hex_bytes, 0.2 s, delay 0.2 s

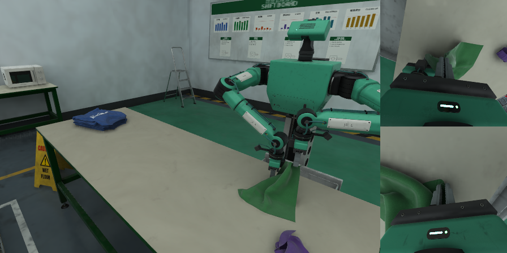R 414 645 919, 0 100 1, 40 0 91, 10. L 464 499 819, 0 100 1, -44 0 -90, 2. Base. Camera 1459, 0 37 93, 100 0 0

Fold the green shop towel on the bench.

8007EE800800800800ECD800800800800800800FCB800800800
